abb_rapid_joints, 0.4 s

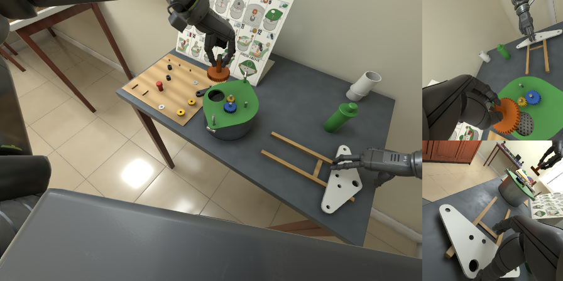R joints 105 105 -116 125 110 -59 -56, 328 -339 50, 0 0 -100, 38 92 0, 81, tips 12 -11 103, 20 90 104, 6 89 105, -8 34 55, -18 33 50. L joints 116 40 -106 101 118 -51 -15, 505 59 212, 0 1 -100, -35 94 0, 9, tips 13 -28 104, 20 -48 105, 5 -50 105, -9 -35 47, -18 -35 43. Torso joints 684. Base. Head 10 60. Camera 118 11 487, 49 9 -87, 17 -98 0
T_ROB_R: MoveAbsJ [104.8,105.0,-115.8,125.4,110.2,-58.7,-55.9], vmax, fine, tool0;
T_ROB_R: g_MoveTo 80.6;
T_ROB_R: Set_thumb [12.5,-10.8,103.1];
T_ROB_R: Set_index [19.9,89.5,104.1];
T_ROB_R: Set_middle [5.6,89.4,105.0];
T_ROB_R: Set_ring [-8.0,34.1,55.2];
T_ROB_R: Set_little [-18.1,33.1,49.9];
T_ROB_L: MoveAbsJ [115.7,39.9,-106.4,101.2,117.7,-51.0,-14.8], vmax, fine, tool0;
T_ROB_L: g_MoveTo 8.5;
T_ROB_L: Set_thumb [12.8,-27.8,104.1];
T_ROB_L: Set_index [20.3,-48.0,104.9];
T_ROB_L: Set_middle [5.0,-49.8,105.2];
T_ROB_L: Set_ring [-8.5,-35.4,47.2];
T_ROB_L: Set_little [-18.3,-34.9,43.0];
Set_torso [683.7];
Set_base [0.0,0.0,0.0];
Set_head [10.1,60.0];

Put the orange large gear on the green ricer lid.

T_ROB_R: MoveAbsJ [104.8,104.9,-115.8,125.4,110.1,-58.6,-55.9], vmax, fine, tool0;
T_ROB_R: Set_thumb [13.2,-11.5,103.0];
T_ROB_R: Set_index [19.9,90.4,104.2];
T_ROB_R: Set_middle [5.9,88.8,104.7];
T_ROB_R: Set_ring [-8.0,34.2,55.3];
T_ROB_R: Set_little [-17.8,33.1,49.3];
T_ROB_L: MoveAbsJ [116.2,28.3,-109.1,104.7,111.7,-41.7,-1.3], vmax, fine, tool0;
T_ROB_L: g_MoveTo 0.0;
T_ROB_L: Set_thumb [13.1,-38.9,100.5];
T_ROB_L: Set_index [19.3,-43.7,103.4];
T_ROB_L: Set_middle [4.5,-43.7,102.4];
T_ROB_L: Set_ring [-9.1,-35.9,46.6];
T_ROB_L: Set_little [-17.8,-34.1,43.5];
Set_base [0.1,0.0,0.0];
